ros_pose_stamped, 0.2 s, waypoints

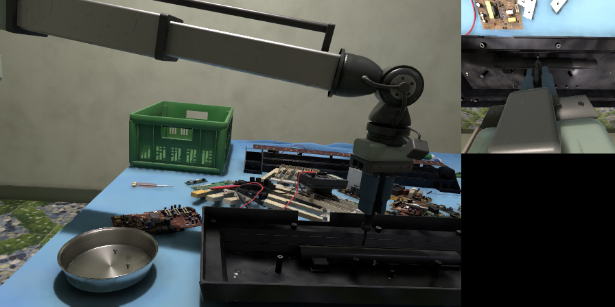R 1064 -293 110, 0 0 -100, 98 20 0, 18. Camera 746 -846 342, 9 96 -26, 99 -7 8
pose: {position: {x: 1.0638, y: -0.2930, z: 0.1097}, orientation: {x: -0.634, y: -0.774, z: 0.000, w: 0.001}}
gripper: {position: 0.0179}

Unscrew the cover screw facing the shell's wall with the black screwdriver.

pose: {position: {x: 1.0629, y: -0.2925, z: 0.1097}, orientation: {x: -0.807, y: -0.590, z: 0.000, w: 0.001}}
gripper: {position: 0.0097}
